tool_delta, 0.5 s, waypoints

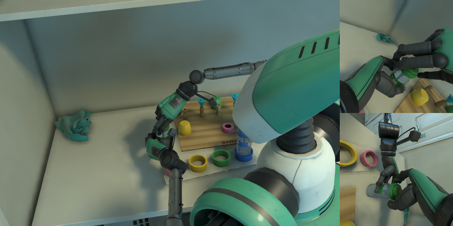R -69 757 996, -42 87 25, -56 -3 -83, 64, tips 15 7 124, 23 85 125, 6 87 125, -10 41 60, -22 40 54. L -82 815 1001, 26 33 91, 96 -1 -27, 45, tips 17 -12 124, 25 -72 125, 8 -73 125, -10 -43 56, -22 -42 51. Base. Camera 883, -4 57 82, 100 6 0

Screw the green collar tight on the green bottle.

R497499502503539499498t500500500i500500500m500498500r500500505l501499503 L494499502499499501485t501454485i497523493m497523493r500500500l500500500 B500500500
